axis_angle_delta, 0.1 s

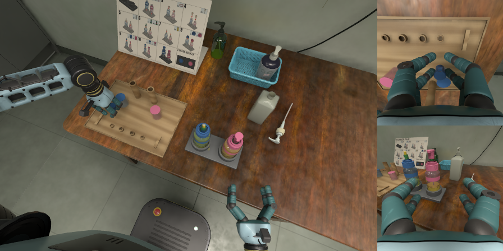R 325 -191 131, 94 33 -7, 33 -94 0, 82, tips 19 -49 131, 19 49 131, -19 49 131, -19 -49 131. L 433 361 83, 1 0 -100, 1 100 0, 14, tips 19 15 131, 19 -15 131, -19 -17 132, -19 17 132. Base. Camera 211 -41 711, 39 14 -91, 36 -93 1

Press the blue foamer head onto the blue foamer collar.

right position: 0.0 0.0 0.0; rotation: 0.66 0.72 0.19 0.1; gripper: 8.2; thumb: 0.0 -0.1 0.0; index: 0.0 0.1 0.1; middle: 0.0 0.1 0.0; ring: 0.0 0.0 0.0
left position: 0.6 -5.6 3.1; rotation: -0.08 0.95 -0.30 0.3; gripper: 1.4; thumb: 0.0 0.0 0.0; index: 0.0 -0.1 0.0; middle: 0.0 0.5 -0.1; ring: 0.0 -0.3 -0.1
base: 0.0 0.0 0.0
